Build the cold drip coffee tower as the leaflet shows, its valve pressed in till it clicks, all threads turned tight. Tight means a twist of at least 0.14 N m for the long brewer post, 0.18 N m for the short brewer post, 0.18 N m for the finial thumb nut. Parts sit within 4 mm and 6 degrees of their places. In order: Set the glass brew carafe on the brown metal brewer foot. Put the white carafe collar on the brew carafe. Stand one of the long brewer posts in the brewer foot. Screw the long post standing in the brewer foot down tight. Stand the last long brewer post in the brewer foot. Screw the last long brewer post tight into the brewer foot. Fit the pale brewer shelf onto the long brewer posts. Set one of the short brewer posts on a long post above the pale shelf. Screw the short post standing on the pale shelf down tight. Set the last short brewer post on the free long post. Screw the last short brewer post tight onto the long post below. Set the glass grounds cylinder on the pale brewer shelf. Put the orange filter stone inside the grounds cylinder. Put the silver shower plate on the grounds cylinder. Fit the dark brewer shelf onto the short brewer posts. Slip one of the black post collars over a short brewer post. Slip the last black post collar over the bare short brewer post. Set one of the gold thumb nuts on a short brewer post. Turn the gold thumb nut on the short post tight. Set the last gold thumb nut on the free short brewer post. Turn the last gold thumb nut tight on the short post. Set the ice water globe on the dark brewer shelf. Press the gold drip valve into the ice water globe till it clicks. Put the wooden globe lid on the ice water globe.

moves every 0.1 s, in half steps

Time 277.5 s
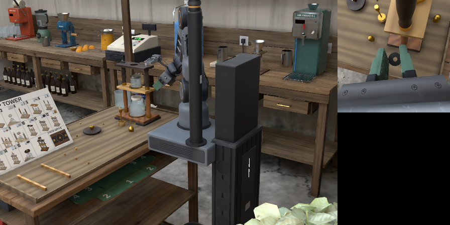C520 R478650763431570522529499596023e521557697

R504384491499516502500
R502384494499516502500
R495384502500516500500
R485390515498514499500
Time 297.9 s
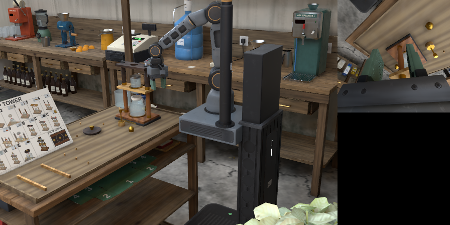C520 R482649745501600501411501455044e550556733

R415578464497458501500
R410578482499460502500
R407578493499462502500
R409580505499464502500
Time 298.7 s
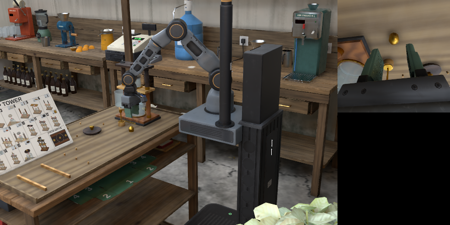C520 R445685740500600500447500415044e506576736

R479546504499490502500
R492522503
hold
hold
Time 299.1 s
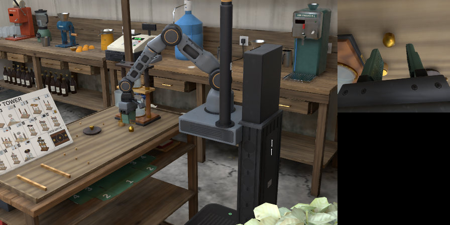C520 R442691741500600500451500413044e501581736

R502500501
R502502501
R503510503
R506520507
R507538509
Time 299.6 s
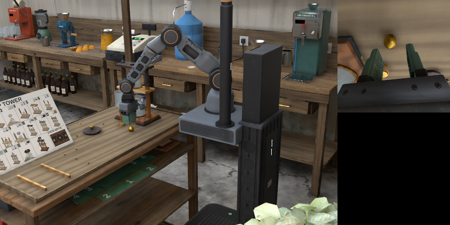C520 R443693741500600500451500413044e500582736

R506550511502500501500
R505550509
R503540503
R500526500500500500500
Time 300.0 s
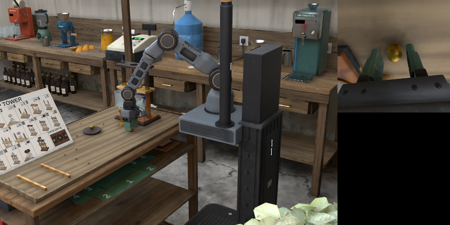C520 R444703743500600501451500413044e496587738

R500516500
R500508500
hold
R500500500
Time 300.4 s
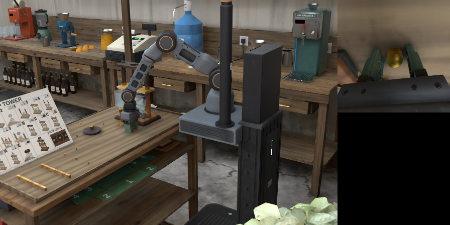C520 R444705743500600501451500413044e495588738

hold
R500498500500500500460
R500500500500500500460
R500500500500500500460
R500500500500500500460
R500500500500500500467
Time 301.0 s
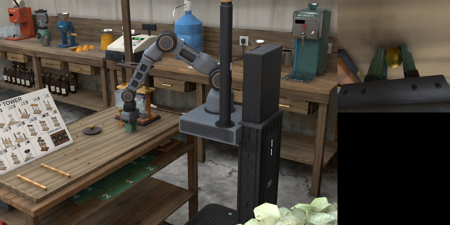C520 R444705743500600501451500413027e495588738

hold
R500498500
R500492500
R500482500
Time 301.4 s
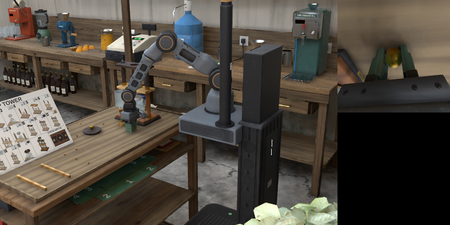C520 R444705743500600501451500413027e495588738

R500460500
R500436500
R500408500
R500390500
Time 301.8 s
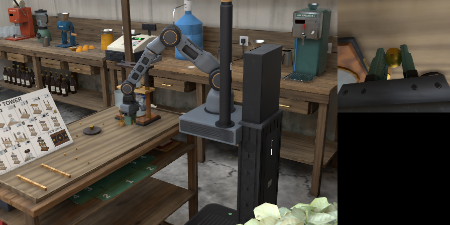C520 R444692743499600501451500413027e502580737

R500380500
R500380500500494500500
R500380500500470500500
R501382503501444498500
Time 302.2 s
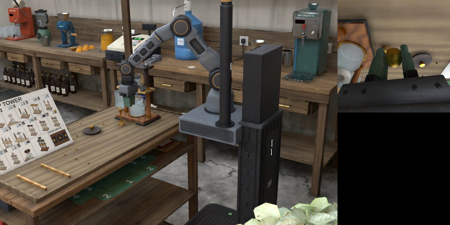C520 R444667743499600501459500409027e514569736

R501392509501428498500
R500404515500420500500
R500414522500418500500
R499420528500418500500
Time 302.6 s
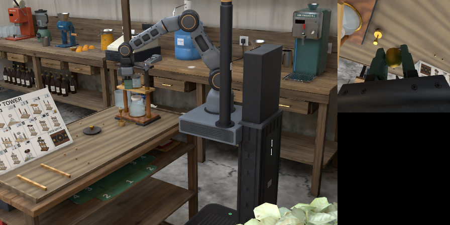C520 R444645746499600501514501401027e523564736

R500428537500418500500
R500436541500416500500
R499444548501416498500
R500450552503418499500
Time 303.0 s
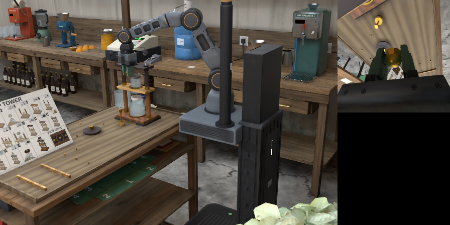C520 R444631754500600500568500427027e525563738

R500456556502418501500
R503458560500418500500
R501462565500416500500
R497466568500416500500
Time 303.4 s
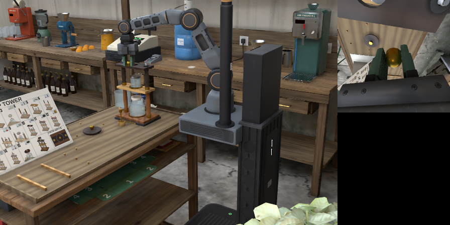C520 R445623765500600500596500471027e525564742

R494470571502418501500
R490474576502418501500
R480478583500416500500
R469486584500418500500
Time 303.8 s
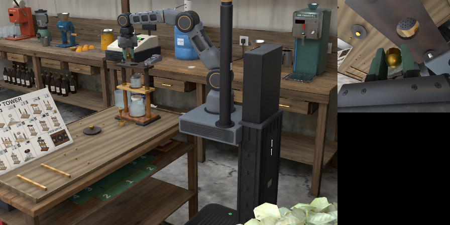C520 R442616783500600500593500538027e519568749

R457500577502430501500
R450510561502444501500
R460514539499462502500
R474512521499478502500
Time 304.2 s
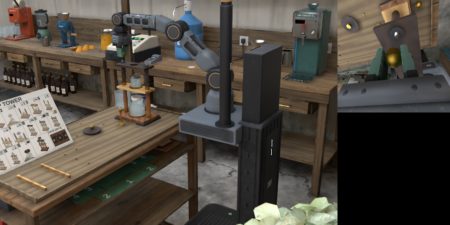C520 R433617797500600500569500572027e507581758

R489504506
R496500500
hold
hold
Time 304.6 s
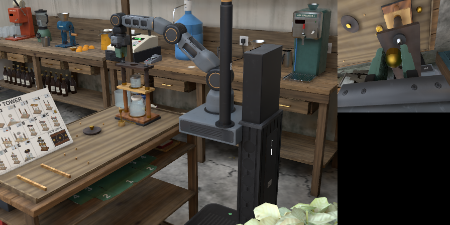C520 R432618798500600500566500575027e506583759

R503502508
R505506515
R504512517498500499500
R503514514
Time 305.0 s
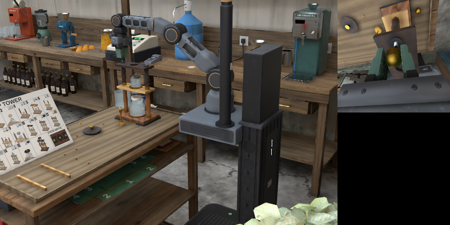C520 R432619799500600500566501575027e506584760

R501512507
R501508503
R500510500
R500514500
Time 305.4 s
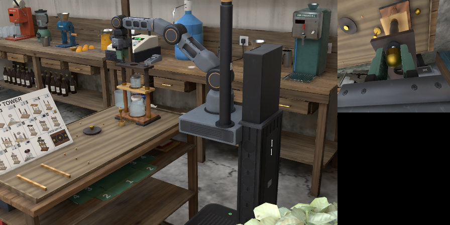C520 R432622801500600499566501575027e506584761

R500516500
R500516500
R500510500498500499500
hold
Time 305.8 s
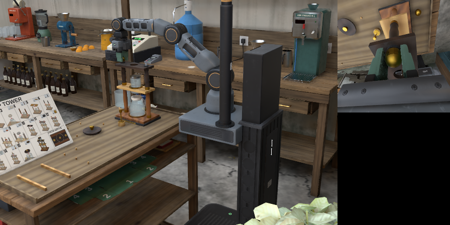C520 R432625801500600499566501575027e506584761

hold
R500502500498514499500
R500502500498536499500
R500502500499568497500
